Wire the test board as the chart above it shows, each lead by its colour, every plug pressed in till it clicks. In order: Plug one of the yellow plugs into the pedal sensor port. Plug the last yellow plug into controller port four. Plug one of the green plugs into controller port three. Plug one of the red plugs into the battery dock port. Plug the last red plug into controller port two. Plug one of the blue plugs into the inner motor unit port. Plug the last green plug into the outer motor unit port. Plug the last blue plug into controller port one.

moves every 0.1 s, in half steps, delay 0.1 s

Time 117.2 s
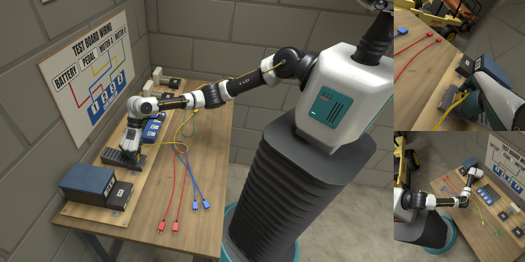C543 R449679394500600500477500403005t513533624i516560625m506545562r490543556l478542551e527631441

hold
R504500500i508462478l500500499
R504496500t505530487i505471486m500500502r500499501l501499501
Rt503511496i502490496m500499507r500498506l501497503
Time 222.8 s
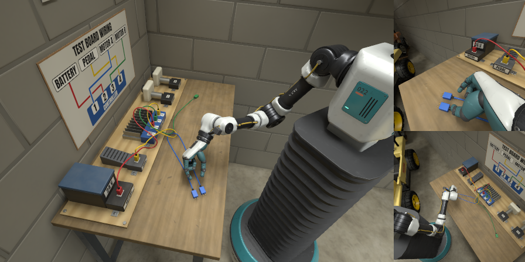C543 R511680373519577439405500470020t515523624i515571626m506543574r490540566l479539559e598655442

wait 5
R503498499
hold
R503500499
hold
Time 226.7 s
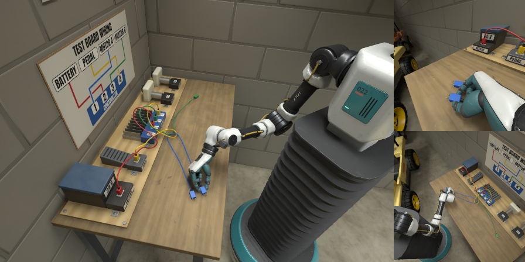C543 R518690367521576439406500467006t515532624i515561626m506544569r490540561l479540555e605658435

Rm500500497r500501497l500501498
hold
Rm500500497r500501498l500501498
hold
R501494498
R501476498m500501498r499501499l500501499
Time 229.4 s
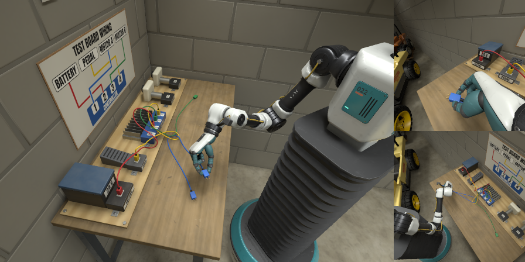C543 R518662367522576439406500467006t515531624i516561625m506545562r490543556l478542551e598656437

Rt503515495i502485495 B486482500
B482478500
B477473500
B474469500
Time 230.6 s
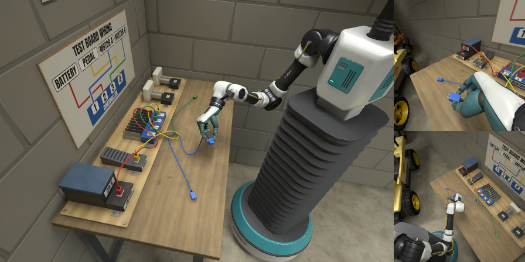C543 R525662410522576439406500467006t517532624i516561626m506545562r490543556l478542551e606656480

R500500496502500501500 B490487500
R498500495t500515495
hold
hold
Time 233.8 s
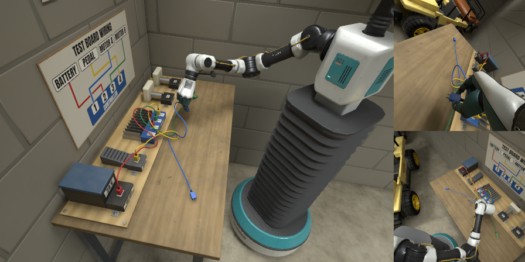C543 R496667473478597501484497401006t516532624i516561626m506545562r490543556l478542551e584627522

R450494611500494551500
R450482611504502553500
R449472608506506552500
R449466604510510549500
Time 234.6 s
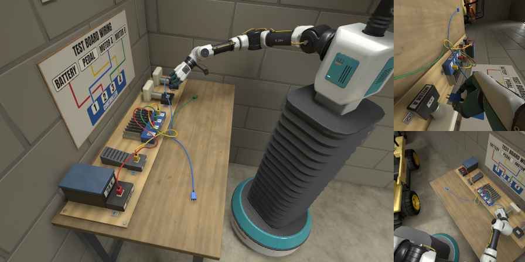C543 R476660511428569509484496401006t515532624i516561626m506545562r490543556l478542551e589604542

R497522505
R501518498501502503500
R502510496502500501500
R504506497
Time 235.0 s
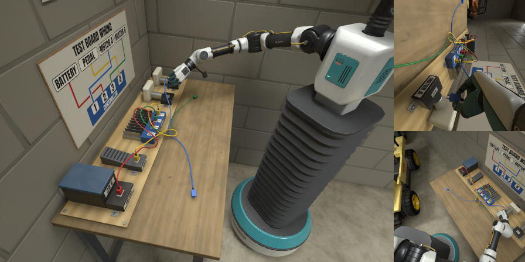C543 R474664515424564513481497402006t515532624i516561626m506545562r490543556l478542551e590608540

hold
hold
R502496496
hold
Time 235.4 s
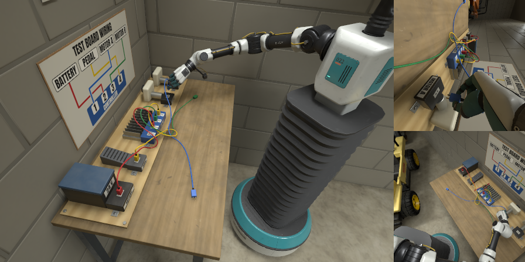C543 R474665515424564513481498402006t515532624i516561626m506545562r490543556l478542551e590609540

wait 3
R502494496
hold
hold
R504494497
hold
hold
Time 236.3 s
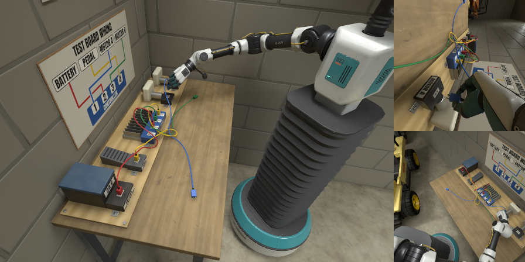C543 R474665515424564513481498402006t515532624i516561626m506545562r490543556l478542551e590609540

hold
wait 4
Rt503515496i503484494
R502502496499500502500
R500512496496500503500
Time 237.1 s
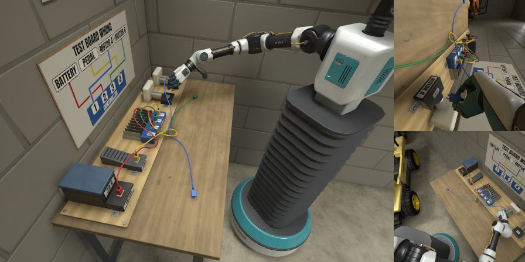C543 R474665515424564513481498402006t515531624i516561625m506545562r490543556l478542551e590609540

R498522495494500504500
R498526495496500505500
R500528496496500505500
R502522496
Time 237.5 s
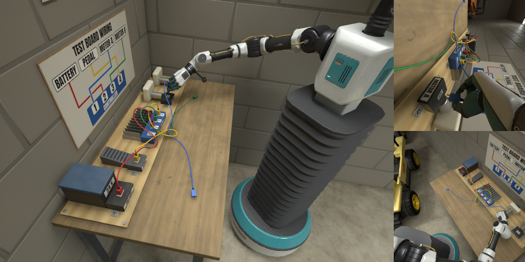C543 R473670514422562511482494402007t516531624i517560625m506545562r490543556l478542551e590613538

R504516497
R504510497
R503506499
R501502498
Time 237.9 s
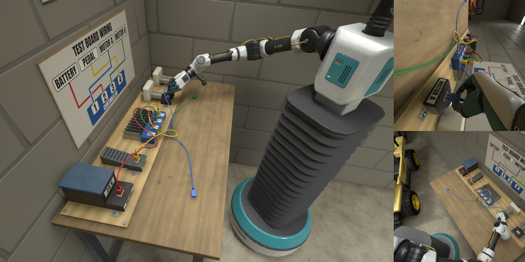C543 R473674514422561510482493402007t516531624i517560625m506545562r490543556l478542551e589616535

R502502496
R501500494
hold
R499500497
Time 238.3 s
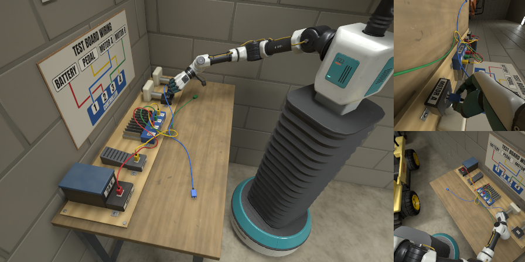C543 R473674514422561510482493402007t515531624i517560625m506545562r490543556l478542551e589617535

R499500502t505516495i501485495
R503500504
R506500501
R508502497
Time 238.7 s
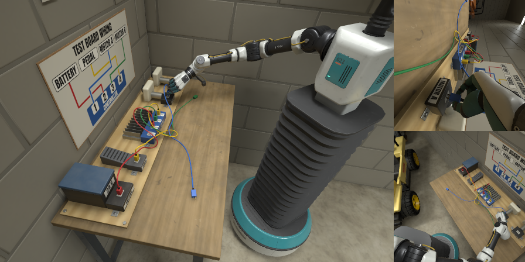C543 R473674515422561510482493402006t515531624i516561625m506545562r490543556l478542551e589618534

R506504496498500499500
R502506496
R498506499498500499500
R498510499497502501500
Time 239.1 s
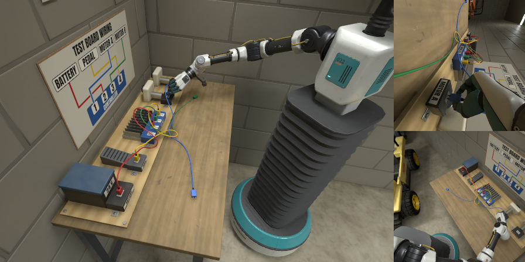C543 R473675514422561510482492402006t515532624i516561625m506545562r490543556l478542551e589617535

R500510500
R502510501498500499500
hold
hold
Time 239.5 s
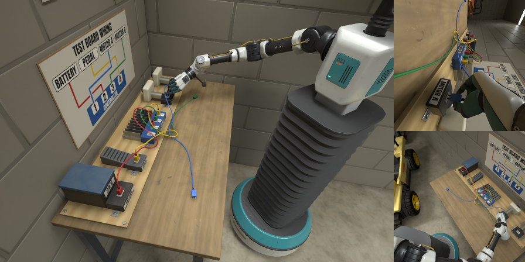C543 R473675514421561509482491402006t514532624i515561626m506545562r490543556l478542551e589618534

R500508500
hold
R503502499502500496500t507514496
R503498499504500495500
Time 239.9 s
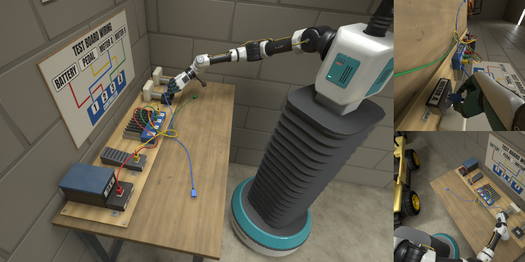C543 R473675514421561509482491402006t514532624i515561626m506545562r490543556l478542551e589618534

R504496497505500498500
R505496494
R502498492
R497498492
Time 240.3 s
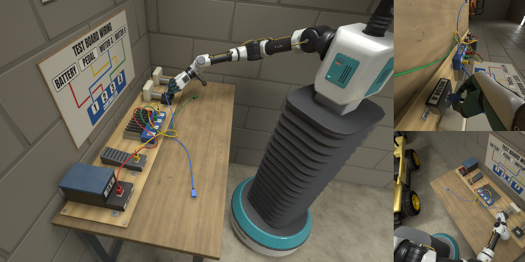C543 R474674514422561510482493402006t516531624i516561626m506545562r490543556l478542551e589617535

R495498496
R496500498
R501500503
R505502503
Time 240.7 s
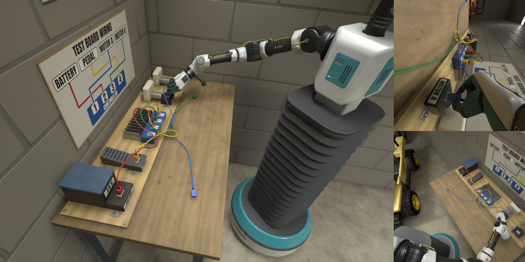C543 R472674514422561510482493402006t516531624i516561626m506545562r490543556l478542551e589618534

R509502500
R509504495498502499500
R504504495
R498506495498500499500
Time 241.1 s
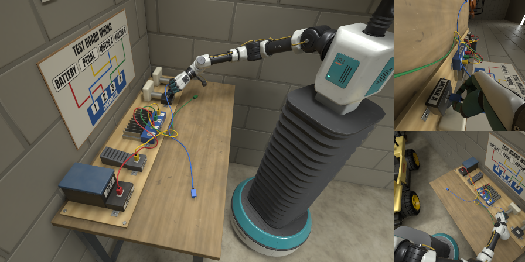C543 R474675514422561510481492402006t516531624i516561626m506545562r490543556l478542551e589617535

R496508498
R497508501498500499500
R501506503
R504508502498500499500
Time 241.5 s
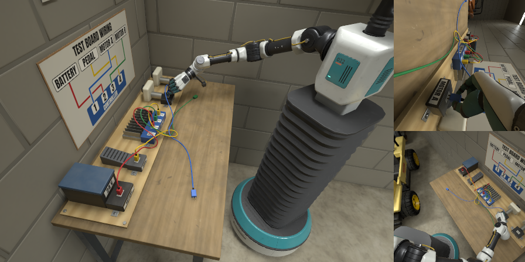C543 R473675514421561510481491402006t516532624i516561626m506545562r490543556l478542551e589618534

R504508502
hold
hold
Rt504519494i503480492m500500501
R502508501498500499500t505531487i506469485r500499501l501500501
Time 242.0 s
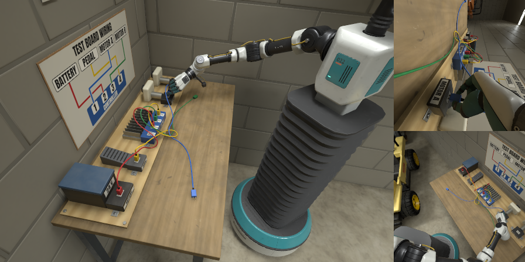C543 R473676515421561509482491402006t516531624i516561626m506545562r490543556l478542551e589618534

R501510503498494499500t506538481i508462478
R501510503498490499500t507539480
R501512503499504497500i509461477r500501499
R503514499499520497500l500500499
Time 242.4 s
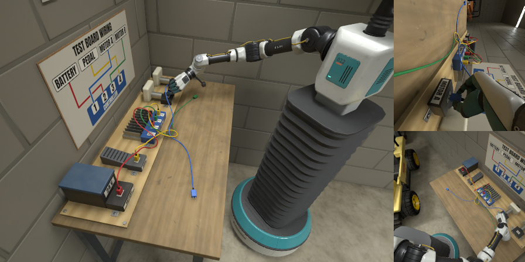C543 R473676515421561505485489402005t515533624i515561625m506545563r490542557l479542552e587618533

R504516502498506499500m500501500
R502518505496486498500
R499518506496496498500
R502522501496516498500t509535483
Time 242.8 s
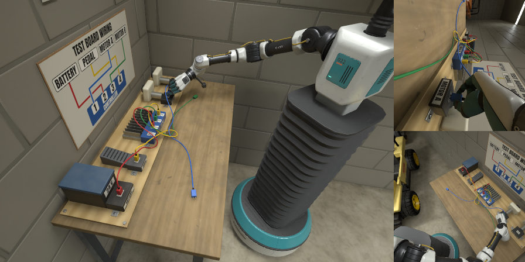C543 R473677515421561506484488402004t514535623i515563626m506545563r490543556l478542551e587619532

R505524504498508499500
R505520509498490499500t507536481i509459477
R503518508499492497500
R503516504501504498500
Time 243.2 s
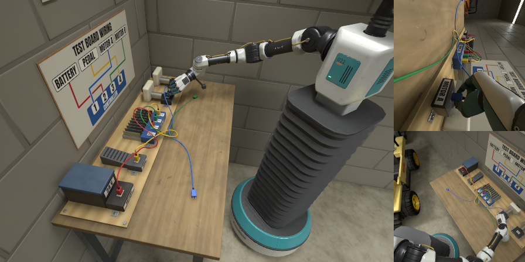C543 R473678515420560504484485403003t512537622i515565626m506545563r490543556l478542551e586619531

R503510499504506497500
R503504499505502498500
R503504499
R503504499504500497500
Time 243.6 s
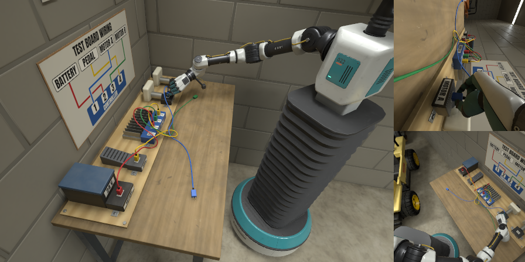C543 R473678515421560506481485403003t511538622i515565626m506545563r490543556l478542551e587619532

hold
hold
hold
R503500499t504518493i504476492
R503494499t500501500i500500501
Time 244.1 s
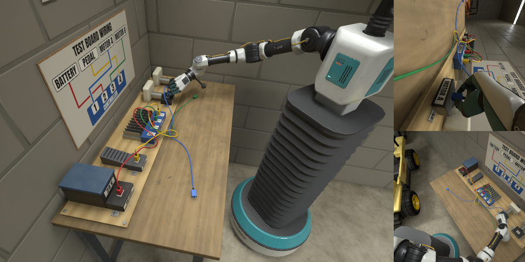C543 R473678515421561506482486403003t512537622i515565626m506545563r490543556l478542551e587619532

R503494499t500498500i500502500
R507492499t500497500i500504500
R523478498t501489500i500508499m500500502r500499502l500499501
R541462502504498502500t502488501i500507499m500498506r500500504l501497503
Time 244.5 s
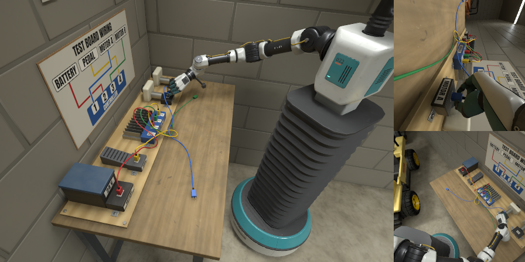C543 R473678516421561507481487403007t512535623i515568626m506545563r490543556l478542551e588618533

R551458524513494502500t502490501i500503499m500499506r500499504l500499504
R548464554521488497500t502495501i500498499m500500506r500498507l500499503
R523472586515490487500i500497500m500500506l500499506
R501478605500494476500m500500502r500500503
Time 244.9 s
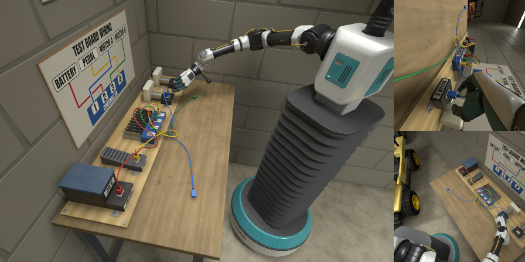C543 R482672521421561509485494401021t514523624i515573625m506544569r490542561l478540554e591602544

R499492586484504464500m500500502r500500502
R510506549476512453500m500500502
R516508517476518449500i500499500m500500502
R518502500480522449500r500499501
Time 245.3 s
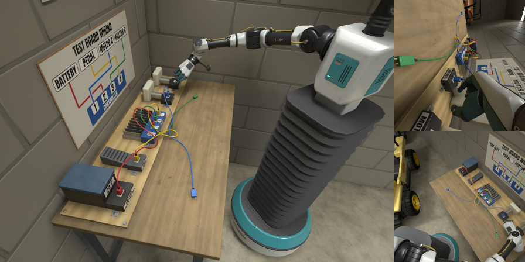C543 R483671537436577504483491402021t515522624i515572626m506544573r490541565l478539559e587604540

R515488496486526449500
R510476498494530451500
R502460505503536457500
R494448513511542463500
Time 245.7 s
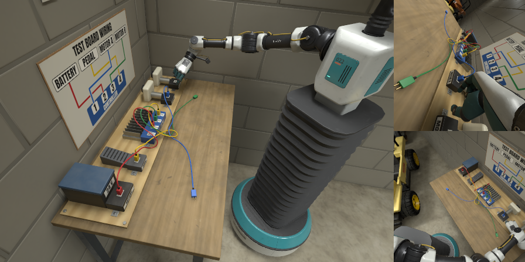C543 R486671537467595502463490407020t515522624i515571626m506544574r490540566l478539559e581607534

R483434521521548474500
R477426520529550485500
R474428512536548499500
R474434499538546509500
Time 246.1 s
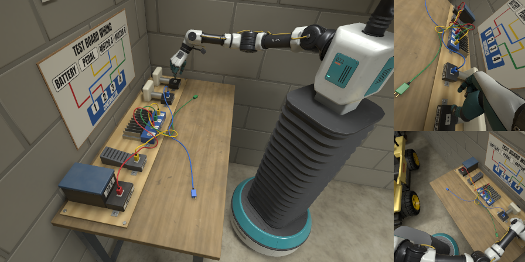C543 R483658542491597523434512426020t515522624i515571626m506544574r490540566l478539559e580605534

R480454482536546517500
R489478468532548522500
R502506468526550521500
R513526473521552521500
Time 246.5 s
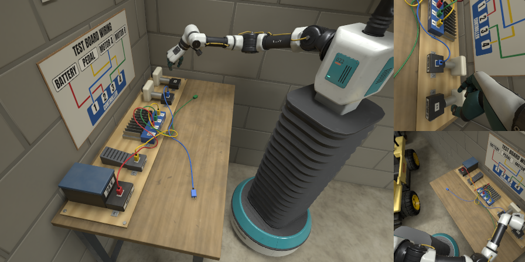C543 R479650540492588547413517454020t515522624i515571626m506544574r490540566l478539559e583612533

R522540482516556517500
R531548486514556513500
R536550484512558512500
R542552482511558510500
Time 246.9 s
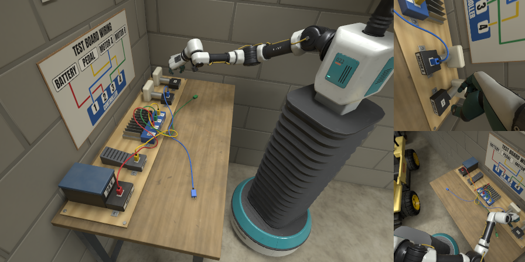C543 R483658537502583556402511486020t515522624i515571626m506544574r490540566l478539559e584623526

R547554471512560508500
R550552460514558504500
R556552442516558503500
R558548434517554501500
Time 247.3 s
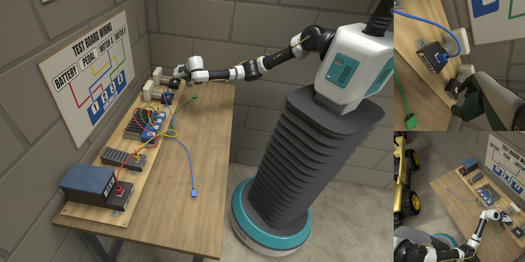C543 R493670530523578558405505532020t515522624i515571626m506544574r490540566l478539559e584639505

R552544445515542501500
R543538465512528499500
R531530490507516499500
R519520507
